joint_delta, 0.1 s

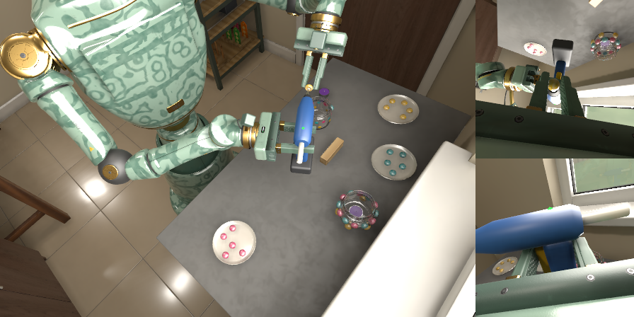R joints 51 3 -68 86 -20 -33 -103, 563 174 1036, 73 68 0, 68 -73 1, 44. L joints 28 53 -1 119 120 -102 7, 457 271 1067, 36 -61 -70, 86 51 0, 18. Torso joints 342. Base. Camera 845 -118 1625, -50 19 -84, 57 80 -16

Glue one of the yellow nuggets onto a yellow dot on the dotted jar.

R501501500501502500500510 L489504510502504501495497 B500500500
